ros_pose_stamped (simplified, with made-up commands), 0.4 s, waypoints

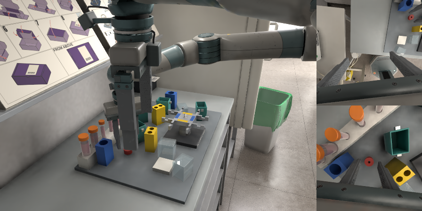R 766 -95 960, 0 0 -100, -86 -51 0, 54. L 635 205 1231, 0 0 -100, 0 -100 0, 128. Base. Camera 523 620 1484, 15 -88 -45, -99 -16 -2
right_pose: {position: {x: 0.7662, y: -0.0955, z: 0.9597}, orientation: {x: 0.870, y: -0.493, z: 0.002, w: 0.001}}
right_gripper: {position: 0.0539}
left_pose: {position: {x: 0.6349, y: 0.2050, z: 1.2308}, orientation: {x: 1.000, y: 0.000, z: -0.001, w: 0.000}}
left_gripper: {position: 0.1280}
base: {forward: 0.0000, left: 0.0000, turn_left: 0.000}

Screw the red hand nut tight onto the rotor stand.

right_pose: {position: {x: 0.7663, y: -0.0946, z: 0.9296}, orientation: {x: 0.870, y: -0.493, z: 0.003, w: 0.000}}
left_pose: {position: {x: 0.6351, y: 0.2048, z: 1.2307}, orientation: {x: 1.000, y: 0.000, z: -0.001, w: 0.000}}
